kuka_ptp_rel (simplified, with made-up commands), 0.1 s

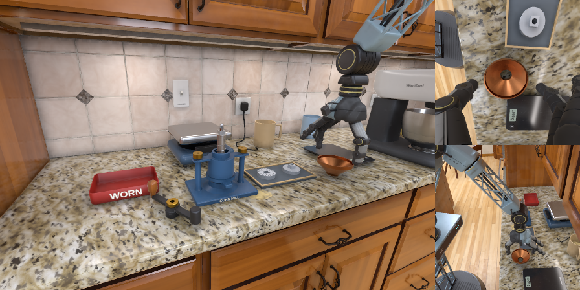R joints 0 24 6 119 -4 35 -3, 618 56 1001, 3 0 -100, 98 22 3, 122, tips 0 -74 176, 30 124 157, 0 72 178, -30 124 157. Torso joints 544. Camera 24 552 1234, 94 -15 -31, -16 -99 2

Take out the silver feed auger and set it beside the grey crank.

PTP_REL {A1 -0.25, A2 -0.53, A3 0.07, A4 -0.01, A5 0.07, A6 0.51, A7 0.26}
GRIP(119.8)
SET_thumb({thumb_x 0.0, thumb_y 2.1, thumb_z 0.1})
SET_middle({middle_x 0.0, middle_y -2.4, middle_z 0.1})
